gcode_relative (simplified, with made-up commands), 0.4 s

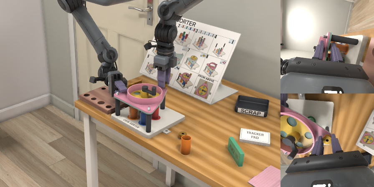R 307 1 117, 0 0 -100, 97 23 0, 28. L 167 87 85, -40 -92 0, 0 0 -100, 26. Base. Camera -777 -927 770, 64 63 -44, 70 -71 2

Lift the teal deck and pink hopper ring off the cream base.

T1 G91 G1 X-0.1 Y0.2 Z0.3 A-0.1 B0.0 C47.9 S0.0
T2 G91 G1 X-0.5 Y-2.4 Z0.0 A0.0 B0.0 C0.0 S0.0
